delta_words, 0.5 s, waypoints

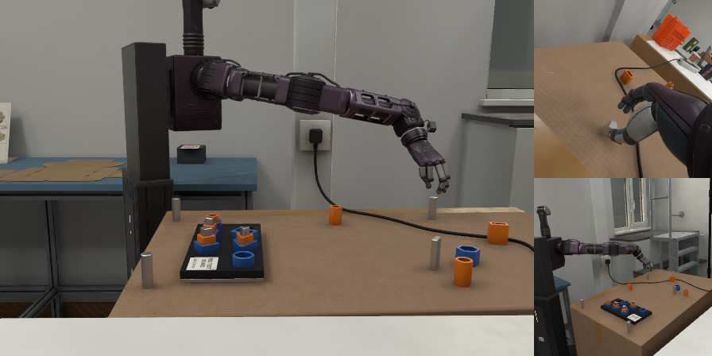R 415 236 1147, 15 99 5, 28 1 -96, 37, tips 13 15 104, 20 64 105, 5 65 105, -8 34 55, -18 33 50. Base. Camera 321, 0 19 98, 100 -1 0

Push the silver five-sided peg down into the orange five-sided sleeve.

R down 8 tipnear 3 ccw 1 tipleft 8 open 3t500499500i500501500m500501500r500500501l500500501 B500500500
